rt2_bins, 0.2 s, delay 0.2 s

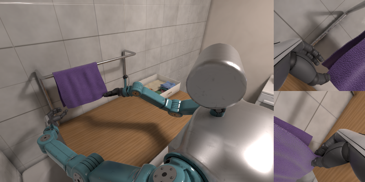R 682 2 295, 58 81 -12, 63 -54 -56, 0, tips 14 37 126, 21 50 125, 4 49 126. L 773 250 259, 41 -91 0, -91 -41 3, 34, tips 15 -22 125, 21 -72 125, 4 -72 125. Base. Camera 21 397 762, 60 -62 -51, -72 -69 -1

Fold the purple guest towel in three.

0 128 128 128 128 128 128 255 128 128 128 128 128 128 128 128 128 130 121 127 128 128 128 163 128 128 128 128 128 128 128 128 128 128 128 128
